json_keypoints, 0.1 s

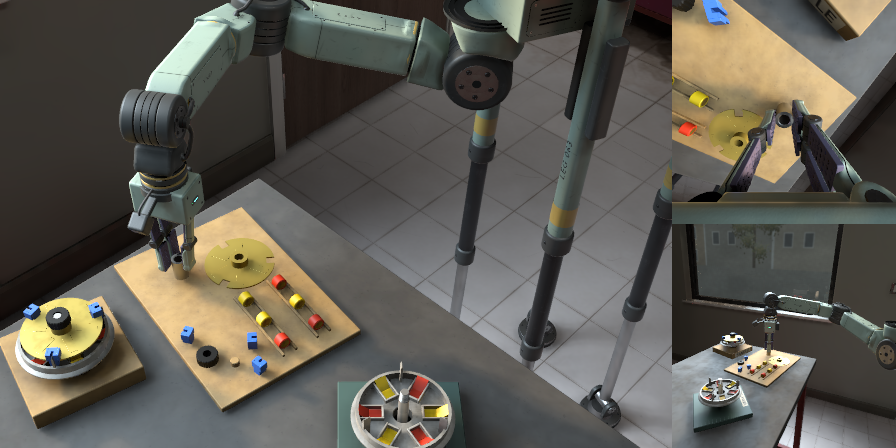R 770 123 872, 0 0 -100, 74 -67 0, 20. Base. Camera 889 1048 1780, -27 -68 -68, -93 37 0
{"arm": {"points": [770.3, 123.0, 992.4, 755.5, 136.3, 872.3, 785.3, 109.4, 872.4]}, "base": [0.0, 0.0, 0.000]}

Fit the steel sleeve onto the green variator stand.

{"arm": {"points": [763.0, 136.8, 1010.0, 755.8, 143.4, 890.0, 770.7, 130.0, 890.0]}}
